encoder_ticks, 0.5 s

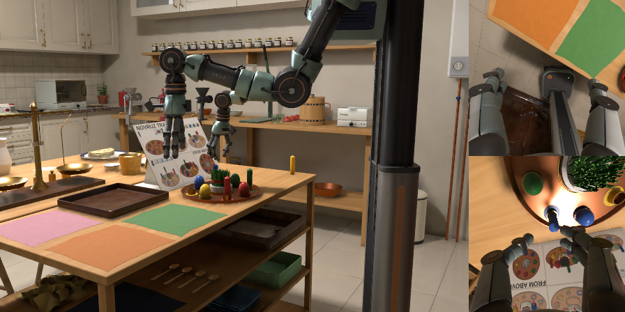R joints 10 28 67 23 -72 -60, 476 -479 896, 11 -10 -99, 64 77 0, 42, tips 0 -30 146, 12 29 147, -12 29 147. L joints 19 -10 89 -10 -108 90, 511 175 1028, 0 0 -100, 0 -100 0, 126, tips 0 75 145, 12 -74 147, -12 -74 147. Torso joints 936. Base. Camera 246 1375 1226, 9 -98 -18, -100 -9 0
2161,2362,2814,2312,1225,1367,42,0,-30,146,12,29,147,-12,29,147,2260,1935,3061,1936,823,3074,126,0,75,145,12,-74,147,-12,-74,147,936,0,0,2048

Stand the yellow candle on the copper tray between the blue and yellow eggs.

1998,2503,2912,2456,1269,1479,45,0,-32,146,12,30,146,-12,31,147,2261,1935,3059,1936,823,3075,126,0,75,145,12,-74,147,-12,-74,147,936,0,0,2048
